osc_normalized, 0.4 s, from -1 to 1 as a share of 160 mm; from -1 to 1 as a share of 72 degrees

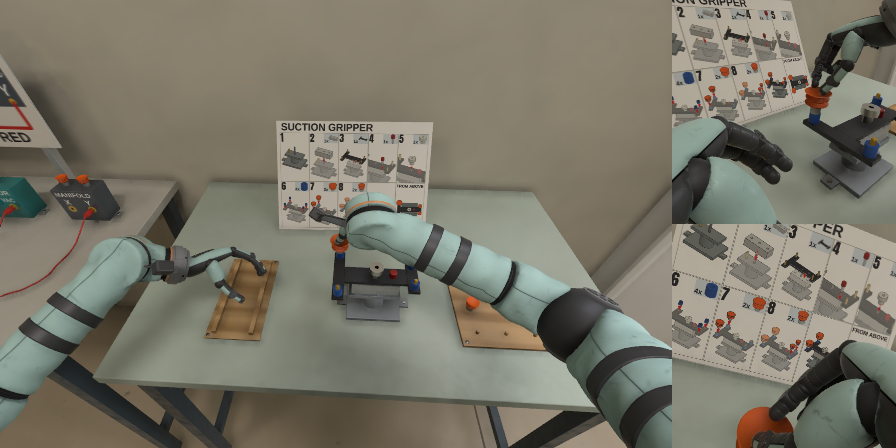R 559 21 163, 15 40 -91, 95 -32 1, 5, tips 13 27 104, 13 52 105, 5 37 62. L 438 187 151, -26 -72 -65, -94 34 0, 55, tips 12 -6 105, 18 -73 106, 3 -73 106. Base. Camera 94 5 627, 73 4 -68, 6 -100 0

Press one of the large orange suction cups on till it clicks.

[-0.026, -0.176, 0.182, 0.010, -0.006, -0.030, 0.52, -0.001, -0.072, -0.002, -0.001, 0.068, -0.002, 0.000, 0.000, 0.000, 0.008, 0.002, -0.004, 0.000, 0.000, 0.000, -0.37, 0.000, 0.000, 0.000, 0.000, 0.000, 0.000, 0.000, 0.000, 0.000, 0.000, 0.000, 0.000]
